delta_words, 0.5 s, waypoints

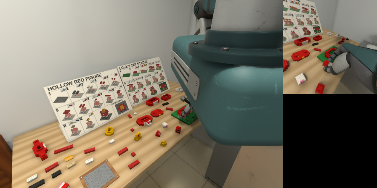R 214 453 604, -43 86 27, 51 -2 86, 9, tips 15 30 124, 16 64 125, 7 45 63. Base. Camera 533, -1 47 88, 100 3 0

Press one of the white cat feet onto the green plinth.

R right 110 down 15 away 85 tipaway 2 cw 16 tipleft 1 close 9t501510497i501489497m500500500 B500500500
